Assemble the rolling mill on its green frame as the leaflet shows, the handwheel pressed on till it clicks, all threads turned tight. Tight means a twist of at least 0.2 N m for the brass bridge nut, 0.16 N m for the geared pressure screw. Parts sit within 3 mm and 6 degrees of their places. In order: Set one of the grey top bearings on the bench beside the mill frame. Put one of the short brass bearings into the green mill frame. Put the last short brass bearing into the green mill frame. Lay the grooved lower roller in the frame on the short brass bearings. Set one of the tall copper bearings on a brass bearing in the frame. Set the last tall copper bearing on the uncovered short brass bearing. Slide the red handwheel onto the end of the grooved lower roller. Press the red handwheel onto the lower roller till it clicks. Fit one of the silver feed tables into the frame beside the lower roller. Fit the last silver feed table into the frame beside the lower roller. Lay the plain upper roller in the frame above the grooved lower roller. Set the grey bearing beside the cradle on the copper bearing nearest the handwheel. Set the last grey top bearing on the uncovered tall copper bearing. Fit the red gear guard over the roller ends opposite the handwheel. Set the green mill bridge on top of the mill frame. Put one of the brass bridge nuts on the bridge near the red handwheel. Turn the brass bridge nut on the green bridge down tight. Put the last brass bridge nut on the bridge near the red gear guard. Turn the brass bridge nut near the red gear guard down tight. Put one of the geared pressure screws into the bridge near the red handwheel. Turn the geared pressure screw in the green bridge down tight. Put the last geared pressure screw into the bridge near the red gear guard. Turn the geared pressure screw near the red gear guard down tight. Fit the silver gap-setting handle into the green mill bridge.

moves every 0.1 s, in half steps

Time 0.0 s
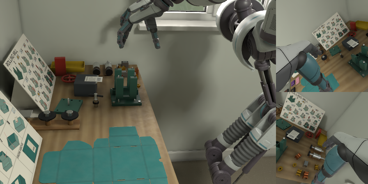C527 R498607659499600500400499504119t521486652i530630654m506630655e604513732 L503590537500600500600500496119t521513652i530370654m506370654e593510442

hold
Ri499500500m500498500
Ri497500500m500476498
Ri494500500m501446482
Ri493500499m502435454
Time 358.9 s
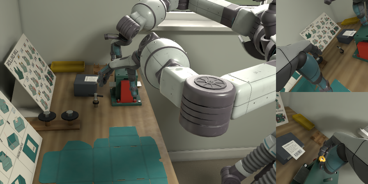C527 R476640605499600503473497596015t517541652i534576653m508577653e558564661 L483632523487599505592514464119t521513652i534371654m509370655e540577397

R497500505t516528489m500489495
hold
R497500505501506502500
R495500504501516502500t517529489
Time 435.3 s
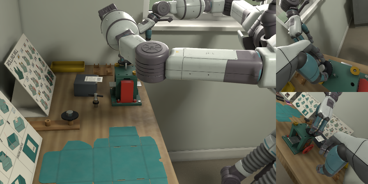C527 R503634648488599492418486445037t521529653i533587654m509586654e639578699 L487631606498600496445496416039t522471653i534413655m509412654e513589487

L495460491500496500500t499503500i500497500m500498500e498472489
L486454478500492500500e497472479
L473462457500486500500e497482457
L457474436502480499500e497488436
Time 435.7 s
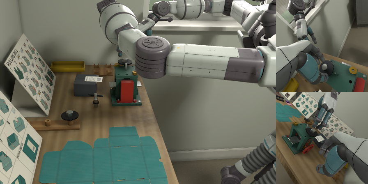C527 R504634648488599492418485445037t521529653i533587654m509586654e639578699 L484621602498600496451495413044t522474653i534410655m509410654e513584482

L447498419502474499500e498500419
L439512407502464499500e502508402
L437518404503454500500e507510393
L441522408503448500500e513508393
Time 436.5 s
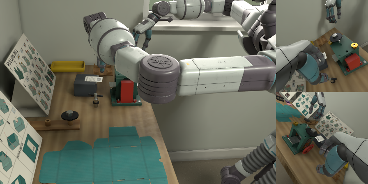C527 R504634647488599492418485445037t521529653i533587654m509586654e639579699 L460628565501600499519499402044t522474653i534410655m509410654e517585442

L455522430503444503500e523486432
L456524429503444503500
L452524425503444503500
L450532419501444502500
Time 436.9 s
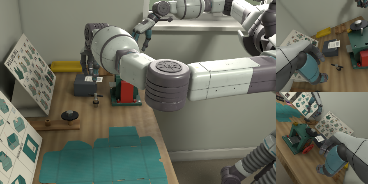C527 R504634647488599492418486445037t521529653i533587654m509586654e639578699 L450633550500600502558501419044t522474653i534410655m509410654e521583428

L446532414501446502500e518498457
L443536411500452503500e518500460
L447538416500462503500e516510467
L454540426500472503500e513516475
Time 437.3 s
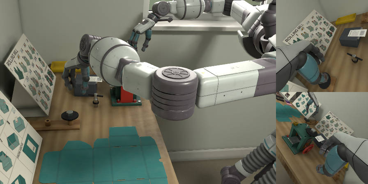C527 R504634647488599492418486445037t521529653i533587654m509586654e639578699 L438641531499600503583503445044t522474653i534410655m509410654e525584420

L461540441500480503500e508516485
L472544456498486501500
L482540470498492501500
L490536485498494501500
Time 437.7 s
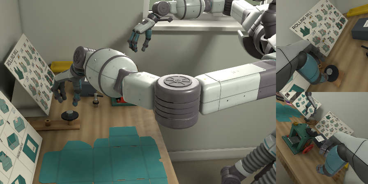C527 R503634647488599492418486445037t521529653i533587654m509586654e639578699 L431649521497600503589503455044t522474653i534410655m509410654e527588417

L498526494
hold
L500500500
hold
hold
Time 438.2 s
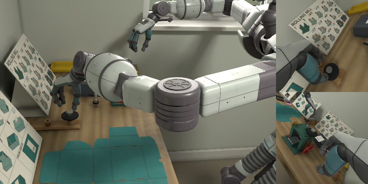C527 R504634647488599492418486445037t521529653i533587654m509586654e639578699 L431652520497600502590504456044t522474653i534410655m509410654e527589417

L505514509
L510526515
L509534513498500501500
L504534507e495510510
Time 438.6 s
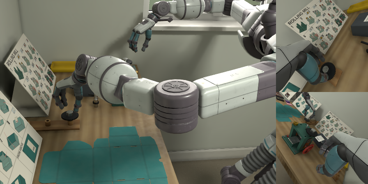C527 R504634648488599492418486445037t521529653i533587654m509586654e639578699 L432657522497600502590504456044t521474653i534410655m509410654e527592418

L501530504e497506505
L501520502500500500500
L503512500
L500502500
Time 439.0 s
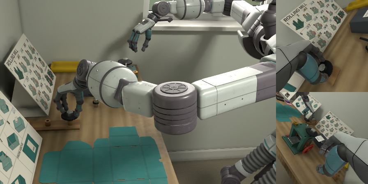C527 R503634647488599492418486445037t521529653i533587654m509586654e639579699 L432662523497600501590504456044t521474653i534410655m509410654e526593419

hold
Lt500497500i500502500m500501500
Lt500494500i500506500m500505500
Lt500494500
Lt500495500i500506500m500505500
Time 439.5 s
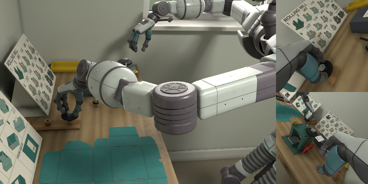C527 R503634648488599492418486445037t521529653i533587654m509586654e639579699 L432662523497600501590504456035t522469653i534415655m509414654e526593419

Lt500495500i500506500m500505500
Lt500496500i500506500m500505500
Lt500496500i500506500m500505500
Lt500495500i500506500m500505500
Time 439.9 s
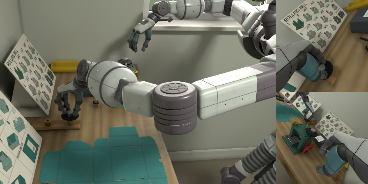C527 R504634647488599492418486445037t521529653i533587654m509586654e639579699 L432662523497600501590504456023t522464654i534422655m509420654e526593419

Lt500495500i500506500m500505500
Lt500494498i499504499m500502499
Lt501482494i498508496m500507496
Lt503470489i497514494m499512494
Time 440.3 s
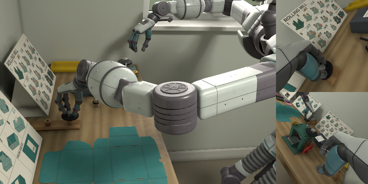C527 R504634648488599492418486445037t521529653i533587654m509586654e639579699 L432662523497600501590504456019t522462653i534424655m509422654e526593419

Lt503468488i498516494m499514494
Lm499515493
Lm499515494
hold
hold
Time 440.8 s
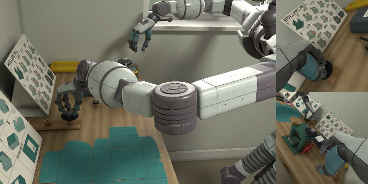C527 R503634647488599492418486445037t521529653i533587654m509586654e639579699 L432662523497600501590504456016t521460653i535425654m508422654e526593419

hold
hold
L500496500
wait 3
L500482500
L501464502
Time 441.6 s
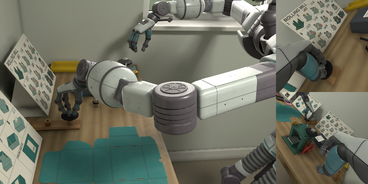C527 R503634647488599492418486445037t521529653i533587654m509586654e639579699 L432661523497600501590503456016t521460653i535426654m508422654e526593418

L504448505
L509442511500498500500
L527442527e495470504
L545448548500496500500e492468512
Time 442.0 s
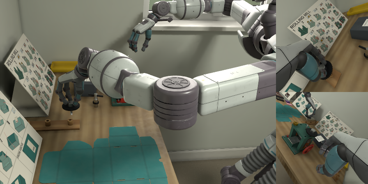C527 R503634647488599492418486445037t521529653i533587654m509586654e639579699 L435649525497600502590504457016t521460653i535426654m508422654e526588418

L560452562500492500500e489474521
L568452571499490498500e485476529
L573456577500488497500e482476537
L577458582500486497500e480476544
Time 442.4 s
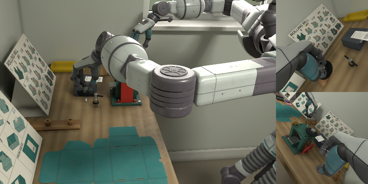C527 R503634648488599492418486445037t521529653i533587654m509586654e639578699 L450640540497600502593503464016t521460653i535426654m508422654e523582424

L578460580499482498500e477476555
L578462580499482498500e476474561
L577464582499482498500e476474569
L577462582499482498500e477472576
